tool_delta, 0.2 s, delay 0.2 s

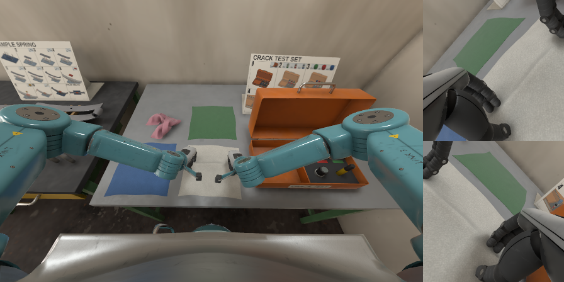R 87 564 263, 0 100 -1, -2 1 100, 33, tips 15 23 124, 21 71 126, 4 71 125. L -88 563 279, 0 100 -1, -18 -1 -98, 31, tips 15 -24 124, 21 -69 125, 4 -70 125. Base. Head 0 54. Camera 1399, 0 81 58, 100 0 0

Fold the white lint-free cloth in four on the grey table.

R499500502501500500481t501516497i500488498m500493498 L500500502499500500487t501489498i500508499m500506499 B500500500
